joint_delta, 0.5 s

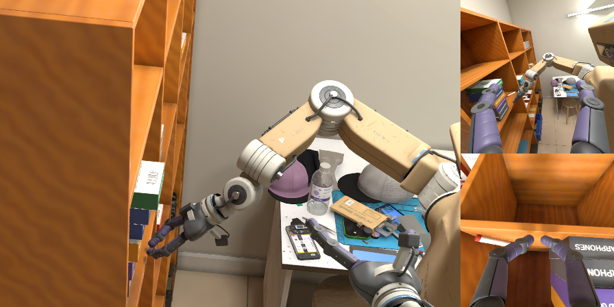R joints 112 35 -122 97 -45 -25 57, 598 -274 23, 73 0 -68, -1 100 -1, 10, tips 0 -14 146, 0 13 147. L joints 92 62 -31 128 -39 28 -151, 271 109 406, 15 -99 -7, -98 -14 -13, 126, tips 0 75 146, 0 -74 147. Torso joints 754. Camera 490 973 1066, -2 -84 -54, -100 -4 9

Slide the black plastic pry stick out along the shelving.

R442394496160562683312490t500509500i500490499 L500501500501500500501500
